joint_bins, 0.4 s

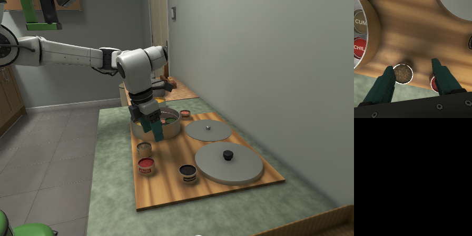R joints -44 75 87 115 -66 -99 88, 746 -78 105, 19 8 -98, 41 -91 0, 66. Torso joints 386. Base. Camera 708 -684 429, 18 89 -41, 98 -20 -2

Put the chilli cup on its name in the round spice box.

153 120 128 110 102 132 91 179 127 128 128 128
